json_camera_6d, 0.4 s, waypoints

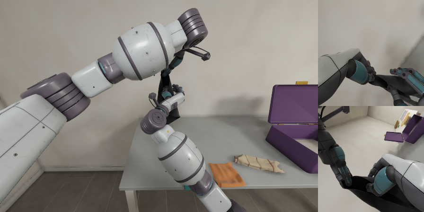R 63 -97 624, -13 -62 78, 99 -6 12, 19, tips 22 39 152, 30 78 154, 6 79 154. L 36 -175 599, -47 60 65, -17 66 -73, 0, tips 20 -50 154, 33 -63 155, 6 -62 154. Base. Head 0 24. Camera 1389, 0 -91 -41
{"right": {"position": [0.063, -0.097, 0.624], "rotation": [0.030, -0.784, -0.620, 0.991, -0.057, 0.120], "gripper": 0.019, "thumb": [0.022, 0.039, 0.152], "index": [0.030, 0.078, 0.154], "middle": [0.006, 0.079, 0.154]}, "left": {"position": [0.036, -0.175, 0.599], "rotation": [0.865, 0.457, 0.205, -0.172, 0.657, -0.734], "gripper": 0.000, "thumb": [0.020, -0.050, 0.154], "index": [0.033, -0.063, 0.155], "middle": [0.006, -0.062, 0.154]}, "base": [0.000, 0.000, 0.000], "head": [0.000, 0.420]}

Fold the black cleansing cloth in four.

{"right": {"position": [0.072, -0.075, 0.633], "rotation": [0.030, -0.785, -0.619, 0.991, -0.056, 0.120], "gripper": 0.017, "thumb": [0.022, 0.037, 0.153], "index": [0.030, 0.078, 0.154], "middle": [0.006, 0.079, 0.154]}, "left": {"position": [0.036, -0.175, 0.599], "rotation": [0.865, 0.458, 0.206, -0.173, 0.656, -0.735], "gripper": 0.000, "thumb": [0.024, -0.078, 0.142], "index": [0.028, -0.044, 0.147], "middle": [0.007, -0.053, 0.150]}, "base": [0.000, 0.000, 0.000], "head": [-0.001, 0.421]}
